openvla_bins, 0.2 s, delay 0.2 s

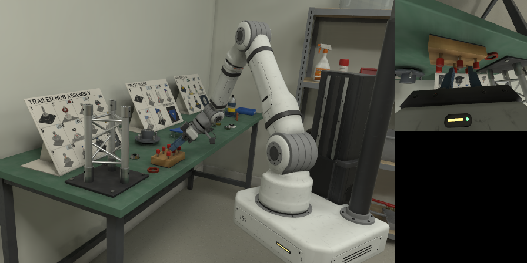R -102 64 1362, -76 63 18, -1 26 -96, 32. Base. Camera 490, 7 -96 -26

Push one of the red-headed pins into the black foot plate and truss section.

128 128 128 128 128 128 0 128 128 128
